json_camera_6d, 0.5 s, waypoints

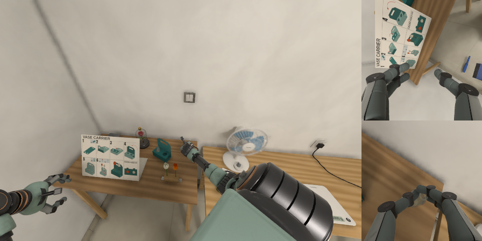R 41 197 975, -1 6 100, 86 -50 5, 1, tips 0 -12 144, 12 -2 142, -12 15 147. L -472 280 485, -8 33 94, 19 93 -31, 50, tips 0 34 145, 12 -33 146, -12 -33 146. Base. Head -43 35. Camera 829, 0 -82 -58
{"right": {"position": [0.041, 0.197, 0.975], "rotation": [-0.505, -0.862, 0.049, 0.863, -0.503, 0.045], "gripper": 0.001, "thumb": [0.000, -0.012, 0.144], "index": [0.012, -0.002, 0.142], "middle": [-0.012, 0.015, 0.147]}, "left": {"position": [-0.472, 0.280, 0.485], "rotation": [0.978, -0.154, 0.142, 0.192, 0.930, -0.314], "gripper": 0.050, "thumb": [0.000, 0.034, 0.145], "index": [0.012, -0.033, 0.146], "middle": [-0.012, -0.033, 0.146]}, "base": [0.000, 0.000, 0.000], "head": [-0.749, 0.613]}

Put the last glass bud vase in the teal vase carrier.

{"right": {"position": [-0.021, 0.187, 0.900], "rotation": [-0.410, -0.904, 0.116, 0.908, -0.417, -0.043], "gripper": 0.000, "thumb": [0.000, -0.001, 0.140], "index": [0.012, -0.005, 0.141], "middle": [-0.012, -0.002, 0.140]}, "left": {"position": [-0.472, 0.280, 0.485], "rotation": [0.978, -0.155, 0.141, 0.193, 0.930, -0.313], "gripper": 0.049, "thumb": [0.000, 0.034, 0.146], "index": [0.012, -0.033, 0.146], "middle": [-0.012, -0.033, 0.146]}, "base": [0.000, 0.000, 0.000], "head": [-0.749, 0.613]}
